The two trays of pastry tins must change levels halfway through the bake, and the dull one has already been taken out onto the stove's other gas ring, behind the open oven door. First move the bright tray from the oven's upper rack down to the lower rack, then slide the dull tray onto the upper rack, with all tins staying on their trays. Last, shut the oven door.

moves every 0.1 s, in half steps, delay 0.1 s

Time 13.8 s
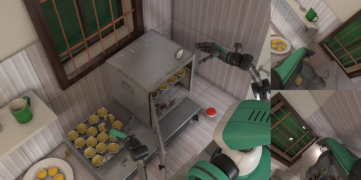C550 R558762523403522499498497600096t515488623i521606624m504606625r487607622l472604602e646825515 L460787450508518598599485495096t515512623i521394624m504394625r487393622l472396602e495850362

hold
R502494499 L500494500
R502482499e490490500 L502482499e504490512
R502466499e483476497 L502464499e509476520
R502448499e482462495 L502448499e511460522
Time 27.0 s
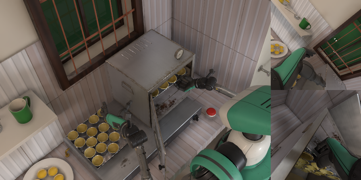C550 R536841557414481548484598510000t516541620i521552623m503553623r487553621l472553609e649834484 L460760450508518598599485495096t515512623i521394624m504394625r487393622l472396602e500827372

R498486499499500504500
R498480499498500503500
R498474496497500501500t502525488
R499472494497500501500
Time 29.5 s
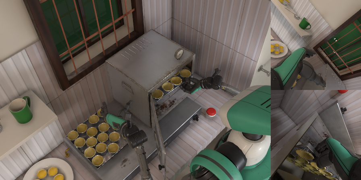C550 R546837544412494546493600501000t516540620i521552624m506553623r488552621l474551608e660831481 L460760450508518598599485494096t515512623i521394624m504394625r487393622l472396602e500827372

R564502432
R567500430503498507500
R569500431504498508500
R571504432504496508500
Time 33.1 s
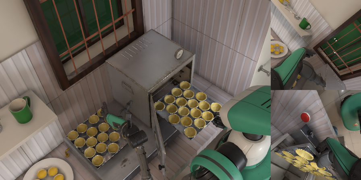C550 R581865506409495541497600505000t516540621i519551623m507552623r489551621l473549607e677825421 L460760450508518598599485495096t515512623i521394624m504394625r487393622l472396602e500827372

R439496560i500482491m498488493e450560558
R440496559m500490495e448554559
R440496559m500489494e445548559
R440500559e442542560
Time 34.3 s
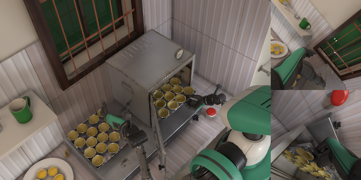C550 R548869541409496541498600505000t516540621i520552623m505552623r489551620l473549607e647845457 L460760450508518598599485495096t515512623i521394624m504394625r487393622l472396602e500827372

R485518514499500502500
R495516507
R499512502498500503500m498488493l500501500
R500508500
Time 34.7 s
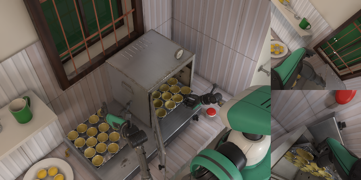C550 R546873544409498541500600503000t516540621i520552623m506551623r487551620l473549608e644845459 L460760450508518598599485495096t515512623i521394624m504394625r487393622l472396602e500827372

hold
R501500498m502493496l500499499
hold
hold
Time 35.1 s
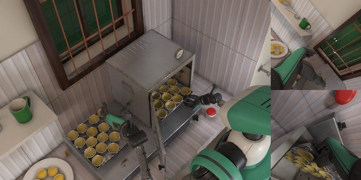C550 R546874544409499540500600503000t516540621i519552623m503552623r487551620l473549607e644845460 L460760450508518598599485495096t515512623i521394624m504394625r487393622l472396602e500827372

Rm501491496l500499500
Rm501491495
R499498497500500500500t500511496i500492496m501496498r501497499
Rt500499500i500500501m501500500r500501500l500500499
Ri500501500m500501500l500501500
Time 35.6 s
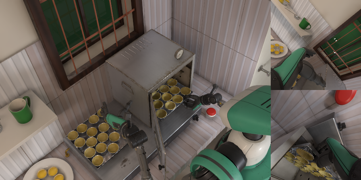C550 R546874544409500540502600503000t516539621i519552623m504552623r487551620l472549607e644845460 L460760450508518598599485495096t515512623i521394624m504394625r487393622l472396602e500827372

Rt500499500i500501500m500501500r500501499l499502500
Rt500499500i500501499m500502499r500501500l499502500
Rt500497500i500502499m500503499r500503500l500503500
Rt500487502i500512501m500512501r499513501l500514501
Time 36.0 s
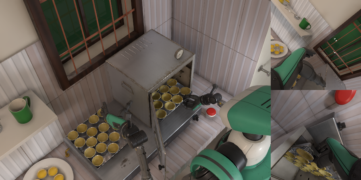C550 R546874543409499540500600503003t516537621i519555624m504555623r487554620l471551607e644845459 L460760450508518598599485495096t515512623i521394624m504394625r487393622l472396602e500827372

Rt499483503i501520501m500518502r500520500l499519502
Ri501515501m500514502r501515501l500515502
Rt500492501i501506501l500511501
Rl501506500
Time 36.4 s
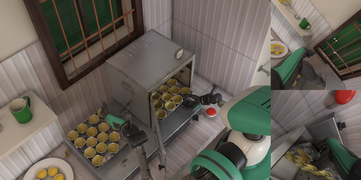C550 R546874543409499541500600503036t515521624i520572625m504572625r487573621l471570609e644845459 L460760450508518598599485495096t515512623i521394624m504394625r487393622l472396602e500827372

Rt500500501i501501501l501504500
Rt500501500i501502500
hold
Ri501503500
hold
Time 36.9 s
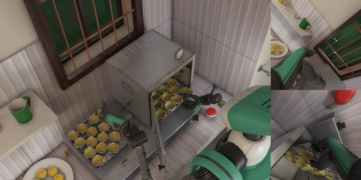C550 R546874543409499540500600503037t515520624i521572625m504573625r488573622l472575609e644845459 L460760449508518598599485495096t515512623i521394624m504394625r487393622l472396602e500827372

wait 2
R504500498i500503501
R513500492i500504501
R523498484i500502500
R533498477i500499499
R535496470498500499500
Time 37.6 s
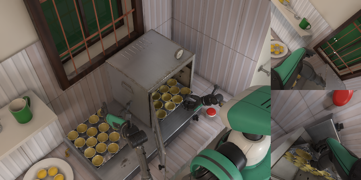C550 R549874541409499541500600503038t515520624i521575626m504573625r488573622l472575609e648844456 L460760450508518598599485495096t515512623i521394624m504394625r487393622l472396602e500827372

R533496467498500496500i500499500
R514490466497500491500
R492484466491502484500
R472478466487502479500
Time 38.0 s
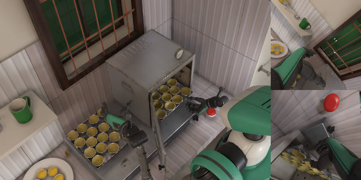C550 R554873534409504541505600501038t515521624i521574625m504573625r488573622l472575609e651844452 L460760450508518598599485495096t515512623i521394624m504394625r487393622l472396602e500827372

R462474464486502474500e468506522
R456472465486502474500e463504536
R458472466485504473500e459502545
R459474472487502477500e459498549
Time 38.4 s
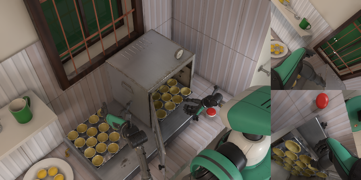C550 R546868527412523541521597491038t515521624i521574625m504573625r488573622l472575609e644845457 L460760450508518598599485495096t515512623i521394624m504394625r487393622l472396602e500827372

R461478478490502479500e466492557
R464486492493500485500e475488558
R467494506e482486555
R470498516498500499500e487486551
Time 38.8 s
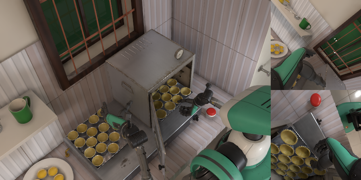C550 R539865524416537540534593484038t515521624i521574625m504573625r488573622l472575609e638843468 L460760450508518598599485495096t515512623i521394624m504394625r487393622l472396602e500827372

R471498521e488484550
R470498526i499499500e488482550
R472498527e486478549
R472498527e486478546
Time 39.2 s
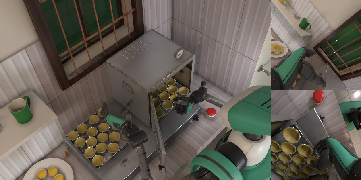C550 R533865528416537540534593484038t515521624i521574625m504573625r488573622l472575609e636840478 L460760450508518598599485495096t515512623i521394624m504394625r487393622l472396602e500827372

R472498527500500500500e480480537
R472498527
R473498525i501498500
R477498523500502500500
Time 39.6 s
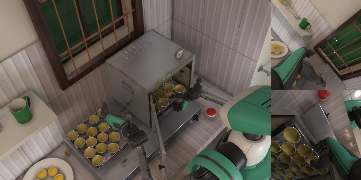C550 R528865534417537540534593484038t515521624i520574625m504573625r488573622l472575609e631837484 L460760450508518598599485495096t515512623i521394624m504394625r487393622l472396602e500827372

R481498516
R494498508
R507496500
R529492493
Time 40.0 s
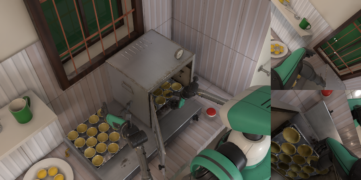C550 R525865537417538541534593483037t515521624i521573626m504573625r488573622l472575609e629836485 L460760450508518598599485495096t515512623i521394624m504394625r487393622l472396602e500827372

R547488484
R567482480i500501500
R575476479499498502500
R585468483501494503500
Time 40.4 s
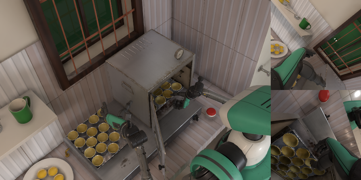C550 R535862534417538541534593483037t515521624i521573625m504573625r488573622l472575609e641836483 L460760450508518598599485494096t515512623i521394624m504394625r487393622l472396602e500827372

R591462484501492503500e594484487
R596458488502490504500e596476483
R593456491502490504500
R578462493503492502500
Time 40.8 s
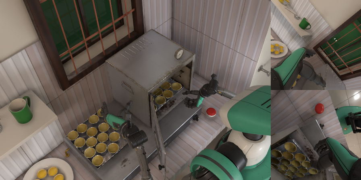C550 R553854530414535537532594486037t515521624i521573625m504573625r488573622l472575609e660831480 L460760450508518598599485494096t515512623i521394624m504394625r487393622l472396602e500827372

R555472494502494501500
R528484498
R512492501
hold
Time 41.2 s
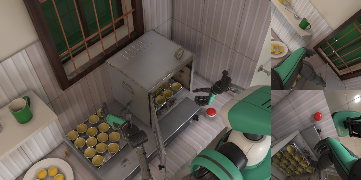C550 R563849529412534534532594488037t515521624i521573625m504573625r488573622l472575609e668828479 L460760449508518598599485494096t515512623i521394624m504394625r487393622l472396602e500827372

hold
hold
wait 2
R500502500
R499502502
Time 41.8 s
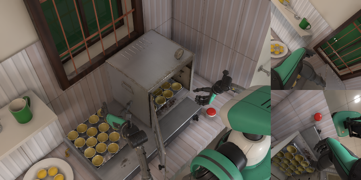C550 R563849529412534534532594488037t515521624i521573625m504573625r488573622l472575609e668828479 L460760450508518598599485495096t515512623i521394624m504394625r487393622l472396602e500827372

hold
hold
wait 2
L497498501501498503500
R500500500 L490496500500496507500
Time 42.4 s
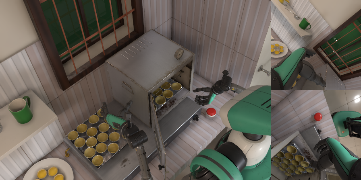C550 R563850529412534534532594488037t515521624i521573625m504573625r488573622l472575609e668828479 L460760450508518598599485495096t515512623i521394624m504394625r487393622l472396602e500827372

L479492498499492516500
L470488499499486523500
L461482497497482532500
L455476496493478542500
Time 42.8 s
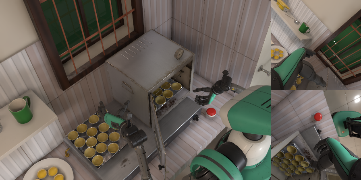C550 R563850529412534534532594488037t515521624i521573625m504573625r488573622l472575609e668828479 L455758450499519598600497502096t515512623i521394624m504394625r487393622l472396602e499826371

L451472493489474551500
L450468492488470560500
L454462493483470568500
L463456494476468578500
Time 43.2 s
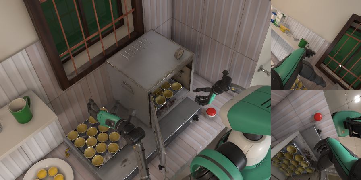C550 R563850529412534534532594488037t515521624i521573625m504573625r488573622l472575609e668828479 L444753448474521594592534518096t515512623i521394624m504394625r487393622l472396602e497824366

L472456498469466588500
L488458507462468595500
L503464517453468601500e490484464
L521476529445470608500e490480462
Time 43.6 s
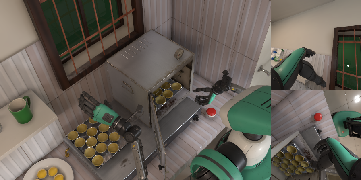C550 R563850529412534534532594488037t515521624i521573625m504573625r488573622l472575609e668828479 L438743448442516580550584519096t515512623i521394624m504394625r487393622l472396602e495821360

L536496544438472612500e492482463
L547518559431476615500e494482467
L552548569423480617500e494480467
L554582573418484616500e495476465
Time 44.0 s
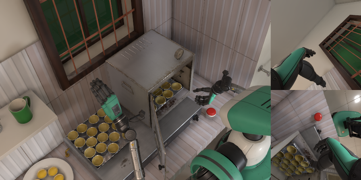C550 R563850529412534534532594488037t515521624i521573625m504573625r488573622l472575609e668828479 L445742456423494564475594479096t515512623i521394624m504394625r487393622l472396602e493817353

L549616570412490614500e495476465
L538646562408494609500
L524668546406498605500e494476469
L507686525406504598500e496474471
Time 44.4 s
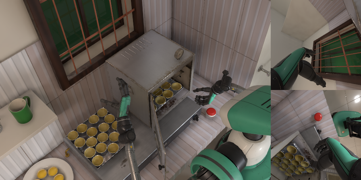C550 R563850529412534534532594488037t515521624i521573625m504573625r488573622l472575609e668828479 L454765470431474568427524435096t515512623i521394624m504394625r487393622l472396602e492812346

L489694498405506590500e496472471
L476690471406508581500e496472473
L465682449409510573500e495472475
L457664432413510564500e495474479
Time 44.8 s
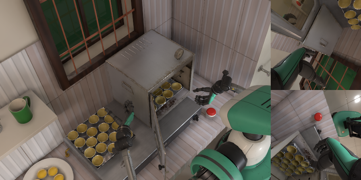C550 R563850529412534534532594488037t515521624i521573625m504573625r488573622l472575609e668828479 L453804470448486584438439451096t515512623i521394624m504394625r487393622l472396602e492807341

L452640421419510554500e497478483
L451616416426508544500e497480486
L456594416435506535500e498482489
L458572423444504529500e498486492
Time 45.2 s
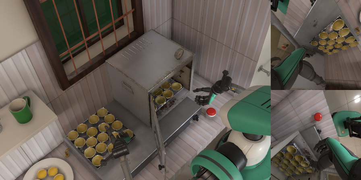C550 R563849529412534534532594488037t515521624i521573625m504573625r488573622l472575609e668828479 L443832454454515587467406499096t515512623i521394624m504394625r487393622l472396602e492802337

L466554436455504523500e499492494
L475534451467502516500e499492494
L485522468480500508500e499498497
L493508485491500503500
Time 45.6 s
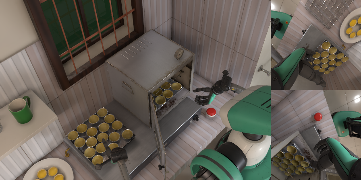C550 R563850529412534534532594488037t515521624i521573625m504573625r488573622l472575609e668828479 L437844442452533582482405527096t515512623i521394624m504394625r487393622l472396602e491801336

hold
hold
hold
hold
L500500500t500497501i500503501m500503500r500503500l500502501
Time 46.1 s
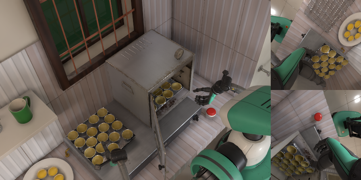C550 R563850529412534534532594488037t515521624i521573625m504573625r488573622l472575609e668828479 L436845441452534581482406530096t515512623i521394624m504394625r487393622l472396602e491801336

L499504502t500492501i500508501m500509500r500509500l500506503
L501512503498500499500t500488501i500511501m500512500r500512500l500508504
L501518506t500488500i500512500m500512500r500512500
L501524506496500499500t500489500i500511500m500512500r500512500l500505502
L500528507496500499500t500488500i500511500m500512500r500512500l501507503
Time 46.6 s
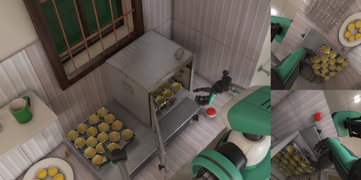C550 R563850529412534534532594488037t515521624i521573625m504573625r488573622l472575609e668828479 L436847441453535581482406530075t515498624i521409626m504408625r488408622l472404606e492803337

L500530507495498497500t500487500i500511500m500512500r500512500l501512503
L500534507495498497500t500493500i500502500m500501500r500505500
L500534507495500497500t501480497i500509499m500504499r500504500l500509500
L500534507497500498500t500499500i500503500m500503500l499501499
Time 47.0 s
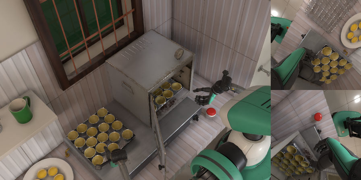C550 R563850529412534534532594488037t515521624i521573625m504573625r488573622l472575609e668828479 L436854443453539579480408534052t515485624i521418626m504418625r488420622l473416610e492807341

L498532506497500498500t500493499i500507499m500505499l500502500
L500532507495500497500t499507501i500499500m500502500l500501500
L499532509495500497500
L499532509495500497500m500500501
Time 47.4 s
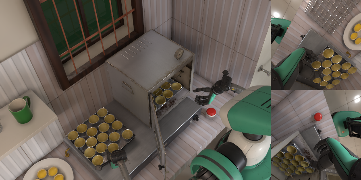C550 R563850529412534534532594488037t515521624i521573625m504573625r488573622l472575609e668828479 L436861444454542578478409536043t515480624i521424625m504422625r488421622l473419609e492810344

L500532507
L498530506496500499500
L501528506496500499500
L501522506497500498500
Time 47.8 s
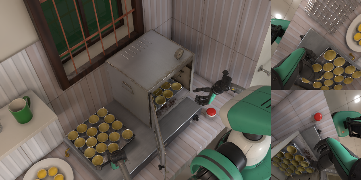C550 R563850529412534534532594488037t515521624i521573625m504573625r488573622l472575609e668828479 L436868446454545577477411539047t515484624i521422625m504422625r488421622l473420609e492813348

L501514503
L499508502498500499500
L500504500
hold
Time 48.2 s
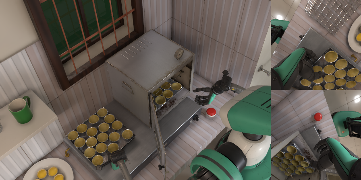C550 R563850529412534534532594488037t515521624i521573625m504573625r488573622l472575609e668828479 L436871446455547576476412540047t515484624i521422625m504422625r488421622l473420609e493814349

hold
hold
L497508501
L496520502
L495538504
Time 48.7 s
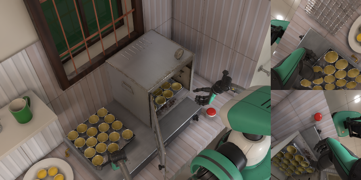C550 R563850529412534534532594488037t515521624i521573625m504573625r488573622l472575609e668828479 L436872446455547576476412540047t515484624i521422625m504422625r488421622l473420609e493815350

L495550504
L495546504
L496532502
L497514501
